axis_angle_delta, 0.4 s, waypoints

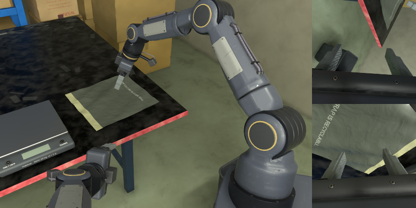R 566 -566 902, 36 2 -93, -6 100 0, 70. L 466 -140 921, -1 -82 -57, 0 -57 82, 83. Camera 259 333 1524, 14 -78 -62, -98 -19 3

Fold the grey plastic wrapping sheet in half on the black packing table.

right position: 5.6 -2.5 -4.5; rotation: 0.03 -0.98 0.22 4.5
left position: 0.7 -3.7 -5.7; rotation: -1.00 0.00 0.03 16.7; gripper: 7.7
